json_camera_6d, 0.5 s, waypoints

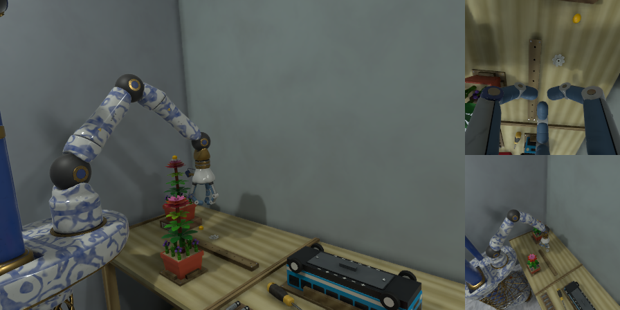R -107 195 1330, 6 98 17, 94 -11 33, 18, tips 0 -17 132, 14 9 132, -15 9 132. Base. Camera 599, -6 -98 -18
{"arm": {"position": [-0.107, 0.195, 1.330], "rotation": [-0.347, -0.138, 0.928, 0.936, -0.112, 0.334], "gripper": 0.018, "thumb": [0.000, -0.017, 0.132], "index": [0.014, 0.009, 0.132], "middle": [-0.015, 0.009, 0.132]}, "base": [0.000, 0.000, 0.000]}

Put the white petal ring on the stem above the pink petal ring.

{"arm": {"position": [-0.080, 0.319, 1.408], "rotation": [-0.347, -0.144, 0.927, 0.935, -0.122, 0.332], "gripper": 0.018, "thumb": [0.000, -0.017, 0.132], "index": [0.014, 0.008, 0.132], "middle": [-0.015, 0.009, 0.132]}, "base": [0.000, 0.000, 0.000]}
